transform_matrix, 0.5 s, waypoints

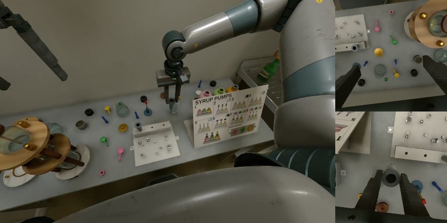R 486 -137 1040, 0 1 -100, 5 100 1, 36. L 455 259 1280, 0 0 -100, 0 100 0, 128. Base. Head -15 55. Camera 125 -19 1487, 55 -15 -82, -26 -97 0
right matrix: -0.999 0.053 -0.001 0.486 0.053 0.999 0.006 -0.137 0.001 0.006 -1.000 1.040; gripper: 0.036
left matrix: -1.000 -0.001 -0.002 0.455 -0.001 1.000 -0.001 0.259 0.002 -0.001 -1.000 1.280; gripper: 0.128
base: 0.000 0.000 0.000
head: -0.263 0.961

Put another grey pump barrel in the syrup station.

right matrix: -0.999 0.053 0.000 0.531 0.053 0.999 -0.002 -0.342 0.000 -0.002 -1.000 1.070; gripper: 0.030
left matrix: -1.000 -0.001 -0.002 0.455 -0.001 1.000 0.000 0.258 0.002 0.000 -1.000 1.280
head: -0.264 0.961
